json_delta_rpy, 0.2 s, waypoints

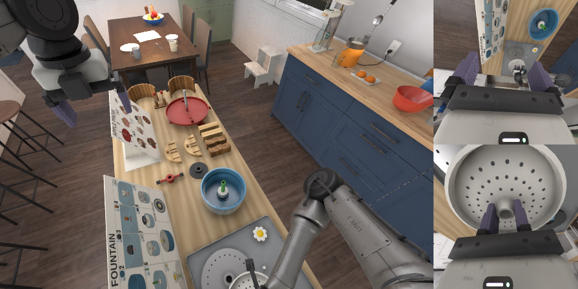R 160 -126 973, 0 0 -100, 0 -100 0, 31. L 588 78 1458, 0 0 -100, 0 -100 0, 94. Base. Camera 231 -29 1699, 59 -24 -77, -38 -92 0

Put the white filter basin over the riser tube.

{"right": {"position": {"x": 50.7, "y": -9.0, "z": 13.1}, "rotation": {"roll": 0.0, "pitch": -0.2, "yaw": -0.1}, "grip": 0.20}, "left": {"position": {"x": 0.2, "y": -0.1, "z": 0.3}}}
